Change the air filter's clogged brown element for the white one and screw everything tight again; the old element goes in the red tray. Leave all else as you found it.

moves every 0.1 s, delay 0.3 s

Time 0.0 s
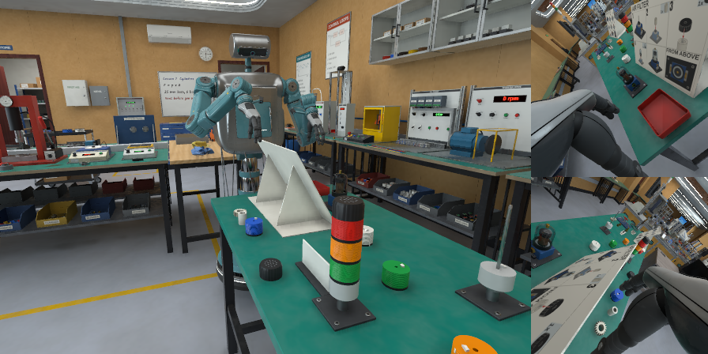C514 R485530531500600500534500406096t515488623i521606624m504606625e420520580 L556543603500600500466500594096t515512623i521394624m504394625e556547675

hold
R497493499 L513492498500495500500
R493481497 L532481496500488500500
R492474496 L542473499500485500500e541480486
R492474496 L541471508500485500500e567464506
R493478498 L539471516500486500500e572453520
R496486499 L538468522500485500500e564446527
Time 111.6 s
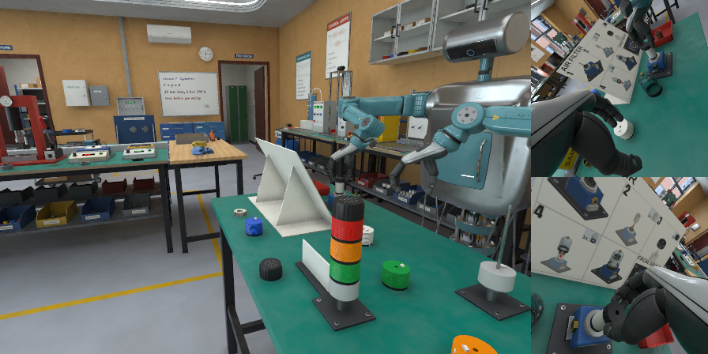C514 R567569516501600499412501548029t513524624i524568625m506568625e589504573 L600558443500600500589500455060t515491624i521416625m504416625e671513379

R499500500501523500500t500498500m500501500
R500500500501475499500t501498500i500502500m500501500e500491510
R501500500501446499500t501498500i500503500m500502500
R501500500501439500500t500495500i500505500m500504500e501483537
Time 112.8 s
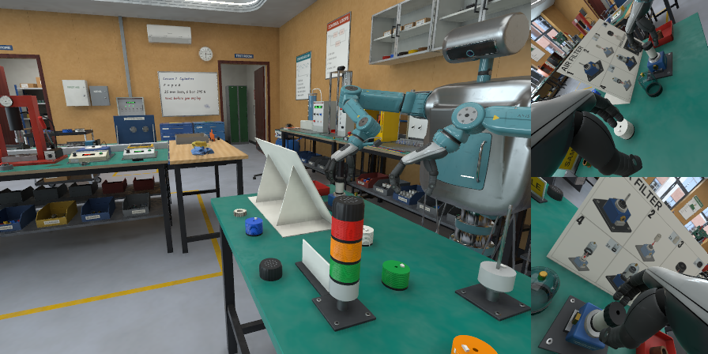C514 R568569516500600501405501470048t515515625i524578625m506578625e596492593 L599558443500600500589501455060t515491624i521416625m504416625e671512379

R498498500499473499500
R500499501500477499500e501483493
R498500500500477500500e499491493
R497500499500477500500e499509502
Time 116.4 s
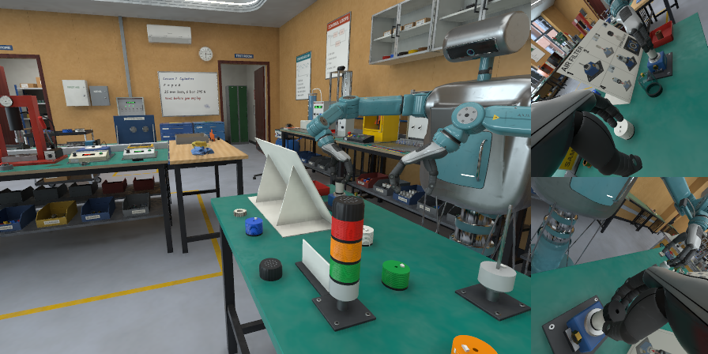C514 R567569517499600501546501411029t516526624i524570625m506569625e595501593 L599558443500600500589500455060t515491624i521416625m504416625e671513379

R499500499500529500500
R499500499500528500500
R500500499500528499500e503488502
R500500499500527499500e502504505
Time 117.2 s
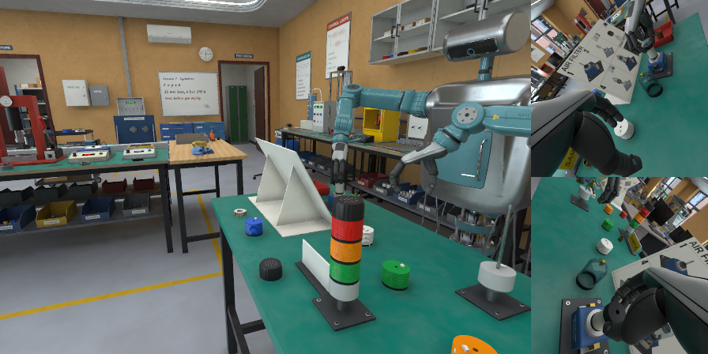C514 R568569517501600501451501413029t515525624i524569625m506569624e599493601 L599558443500600500589500455060t515491624i521416625m504416625e671513379

R499500499500550501500
R498500499500556500500e483509462
R498500499500560500500e481505450
R498500500501563500500
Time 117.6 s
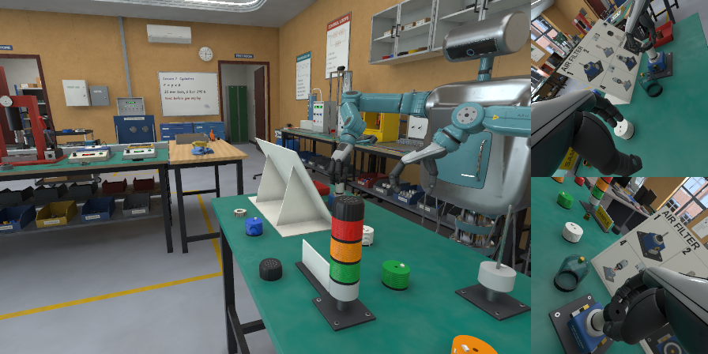C514 R568569516500600500414500449029t515525624i524569625m506569624e597500597 L599558443500600500589500455060t515491624i521416625m504416625e671513379

R498500500502563500500
R499500500502563500500t504514496m500496499e492504444
R500501500502563500500e497485445
R500500500502563500500e501474447
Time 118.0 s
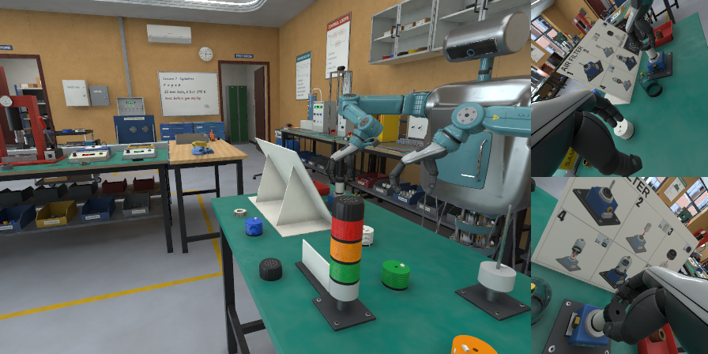C514 R567569516501600499405501532029t514524624i524568625m506569624e589503577 L600558443500600500589500455060t515491624i521416625m504416625e671513379

R500500500501559500500e504478456
R499499500501538500500
R499499500501515499500e502496490
R500500500500503499500
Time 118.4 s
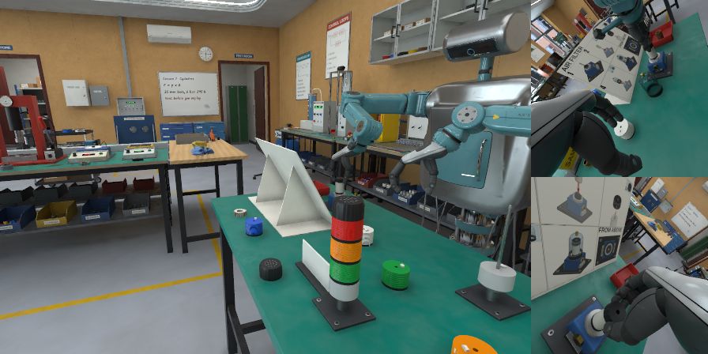C514 R567570516500600500465500594029t514525624i524569625m506569625e588496557 L600558443500600500589500455060t515491624i521416625m504416625e671513379

hold
hold
Rt502507499i500497499m500497499
Rt500501500i500499500m500499500
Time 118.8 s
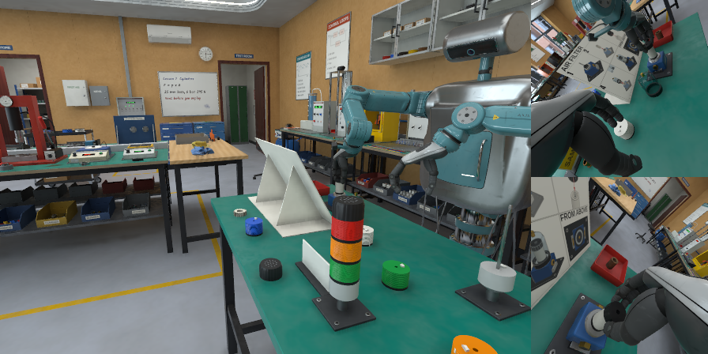C514 R567570516499600500487500599029t514525624i524569625m506569625e589495554 L599558443500600500589500455060t515491624i521416625m504416625e671512379

Rt500499500i500501500m500501500
Rt500499500i500502500m500502500
R500500500t501498500i500503500m500503500
Rt501498500i500503500m500503500
Rt501497500i500503500m500503500
hold
Rt500498500i500502500
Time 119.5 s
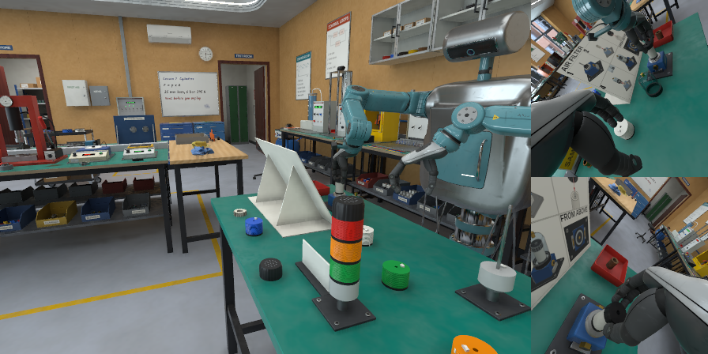C514 R567569516500600500487500599034t514523624i524572625m506572625e589495554 L599558443500600500589500455060t515491624i521416625m504416625e671512379

hold
R500500500500487500500t501495500i500504500m501504500
R500500500500463500500
R500500501500446500500i500503500e500483524
R500499501500439500500
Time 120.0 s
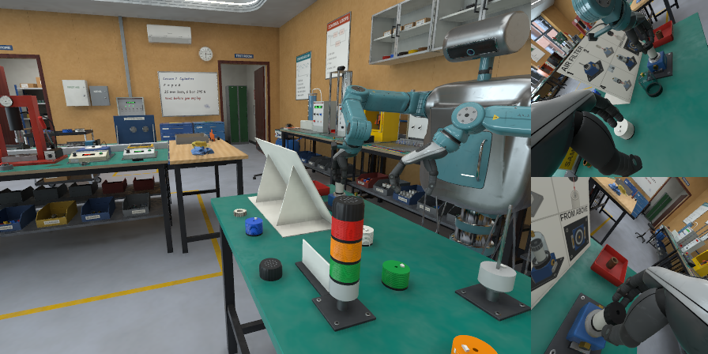C514 R567570516500600500485500599040t514520624i524575625m506575625e589495555 L599558443500600500589500455060t515491624i521416625m504416625e671512379

R500499500500438500500e503483539
R500500500500439500500
R501500500500439500500e507501557
R501500500499439499500e511515563
